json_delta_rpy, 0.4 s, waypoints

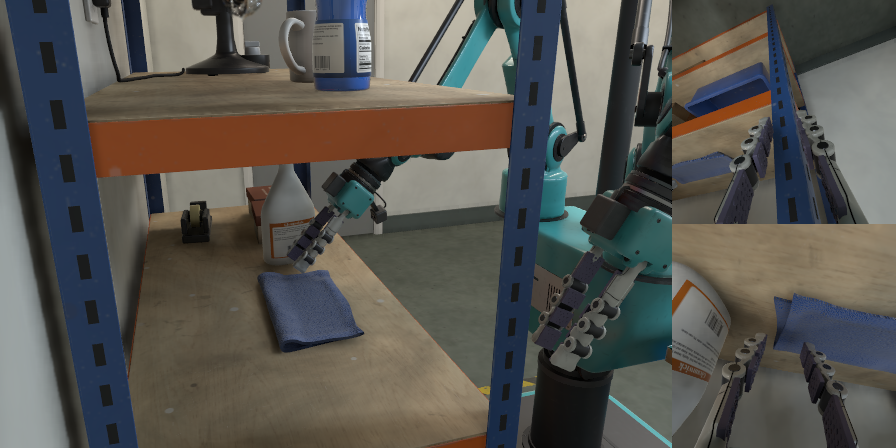R 652 37 845, 67 0 -74, 0 100 0, 44. L 471 494 895, 46 -8 -88, 17 98 0, 30. Camera 834 921 1192, -26 -92 -31, -96 27 -2

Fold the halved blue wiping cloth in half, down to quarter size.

{"right": {"position": {"x": -33.6, "y": 8.2, "z": 1.3}, "rotation": {"roll": 0.0, "pitch": -7.7, "yaw": 0.6}}, "left": {"position": {"x": 0.1, "y": -0.1, "z": 0.0}}}
